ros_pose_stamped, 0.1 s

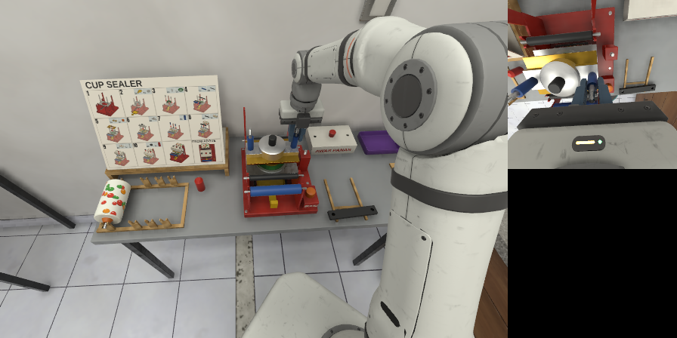R 459 387 228, 1 1 -100, 64 -77 0, 19. Base. Head 36 53. Camera -17 193 736, 48 35 -80, 59 -81 0
pose: {position: {x: 0.4585, y: 0.3868, z: 0.2280}, orientation: {x: -0.940, y: -0.340, z: -0.004, w: 0.003}}
gripper: {position: 0.0187}
base: {forward: 0.0000, left: 0.0000, turn_left: 0.000}
head: {pan: 0.633, tilt: 0.933}

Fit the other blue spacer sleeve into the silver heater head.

pose: {position: {x: 0.4587, y: 0.3868, z: 0.2265}, orientation: {x: -0.940, y: -0.340, z: -0.004, w: 0.003}}
gripper: {position: 0.0338}
base: {forward: -0.0002, left: 0.0000, turn_left: 0.000}
